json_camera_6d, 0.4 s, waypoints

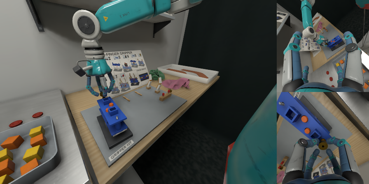R -143 -2 371, 1 89 46, -58 -37 72, 31, tips 0 -22 123, 22 0 123, 0 22 123, -22 0 123. L -298 -123 49, 66 12 74, 67 35 -65, 126, tips 0 73 123, 73 0 123, 0 -73 123, -73 0 123. Base. Head -42 28. Camera 1180, 0 -88 -47
{"right": {"position": [-0.143, -0.002, 0.371], "rotation": [-0.814, 0.275, -0.512, -0.581, -0.372, 0.723], "gripper": 0.031, "thumb": [0.000, -0.022, 0.123], "index": [0.022, 0.000, 0.123], "middle": [0.000, 0.022, 0.123], "ring": [-0.022, 0.000, 0.123]}, "left": {"position": [-0.298, -0.123, 0.049], "rotation": [0.339, -0.930, -0.144, 0.674, 0.347, -0.653], "gripper": 0.126, "thumb": [0.000, 0.073, 0.123], "index": [0.073, 0.000, 0.123], "middle": [0.000, -0.073, 0.123], "ring": [-0.073, 0.000, 0.123]}, "base": [0.000, 0.000, 0.000], "head": [-0.733, 0.487]}

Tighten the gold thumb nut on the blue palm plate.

{"right": {"position": [-0.142, 0.003, 0.373], "rotation": [-0.094, 0.459, -0.883, -0.996, -0.039, 0.086], "gripper": 0.022, "thumb": [0.000, -0.017, 0.123], "index": [0.016, 0.000, 0.123], "middle": [0.000, 0.018, 0.124], "ring": [-0.018, 0.000, 0.124]}, "left": {"position": [-0.298, -0.123, 0.049], "rotation": [0.340, -0.929, -0.144, 0.674, 0.348, -0.652], "gripper": 0.126, "thumb": [0.000, 0.073, 0.123], "index": [0.073, 0.000, 0.123], "middle": [0.000, -0.073, 0.123], "ring": [-0.073, 0.000, 0.123]}, "base": [0.000, 0.000, 0.000], "head": [-0.733, 0.487]}
